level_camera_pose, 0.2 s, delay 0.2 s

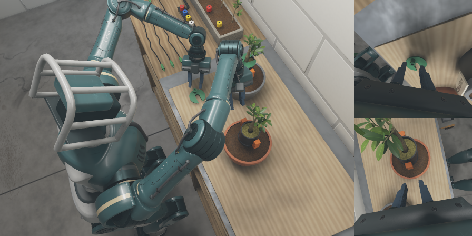R 125 879 506, 13 94 -33, -93 0 -37, 30. L -14 1020 687, -8 91 -41, 98 0 -20, 33. Base. Camera 1922, -8 88 46, 100 9 0
R531720376513594467407500463030 L496755422492591459598500480033 B500500500

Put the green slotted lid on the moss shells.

L496760419492591459598500480034
